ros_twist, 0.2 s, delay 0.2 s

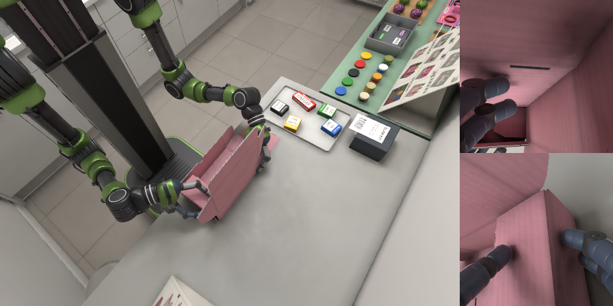R 561 -89 73, 65 47 -59, 5 -81 -59, 52, tips 0 -31 146, 12 31 147, -12 45 146. L 580 119 27, 23 -72 -66, 97 23 10, 47, tips 0 35 145, 12 -32 144, -12 -25 145. Base. Camera 850 -193 844, -38 33 -87, 76 64 -9

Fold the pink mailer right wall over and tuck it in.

right_twist: {linear: {x: -0.001, y: 0.008, z: -0.048}, angular: {x: -1.06, y: -0.20, z: 0.01}}
right_gripper: {position: 0.049}
right_thumb: {thumb_x: 0.000, thumb_y: 0.000, thumb_z: 0.000}
right_index: {index_x: 0.000, index_y: -0.014, index_z: 0.000}
right_middle: {middle_x: 0.000, middle_y: 0.000, middle_z: 0.000}
left_twist: {linear: {x: 0.000, y: 0.000, z: 0.000}, angular: {x: 0.00, y: 0.00, z: 0.00}}
left_gripper: {position: 0.032}
left_thumb: {thumb_x: 0.000, thumb_y: 0.000, thumb_z: 0.000}
left_index: {index_x: 0.000, index_y: -0.005, index_z: 0.005}
left_middle: {middle_x: 0.000, middle_y: 0.000, middle_z: 0.000}
cmd_vel: {linear: {x: 0.000, y: 0.000}, angular: {z: 0.00}}
